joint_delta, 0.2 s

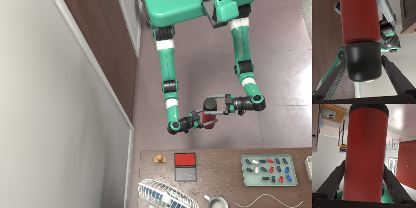R joints 11 33 57 -109 111 83, 375 -54 3, -18 94 -30, -98 -19 0, 74. L joints -9 47 62 -104 111 104, 372 -83 129, -41 -85 -34, 90 -43 0, 80. Torso joints 151. Base. Camera 926 -340 1293, -48 0 -88, 24 96 -13

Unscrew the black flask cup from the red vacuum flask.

R500502500501501501490 L497497504498496502500
